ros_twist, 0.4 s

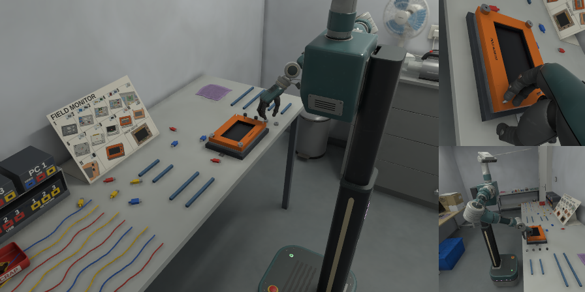R 361 -277 890, 1 0 -100, 62 78 0, 32, tips 15 23 124, 24 71 125, 6 71 126, -10 40 66, -22 39 60. Base. Camera -195 1072 1715, 43 -70 -57, -86 -51 -2

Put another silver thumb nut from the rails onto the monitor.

twist: {linear: {x: -0.015, y: -0.163, z: -0.092}, angular: {x: -0.01, y: 0.00, z: 0.28}}
gripper: {position: 0.033}
thumb: {thumb_x: 0.000, thumb_y: 0.000, thumb_z: 0.000}
index: {index_x: 0.000, index_y: 0.000, index_z: 0.000}
middle: {middle_x: 0.000, middle_y: 0.000, middle_z: 0.000}
ring: {ring_x: 0.000, ring_y: 0.000, ring_z: 0.000}
little: {little_x: 0.000, little_y: 0.000, little_z: 0.000}
cmd_vel: {linear: {x: 0.000, y: 0.000}, angular: {z: 0.000}}
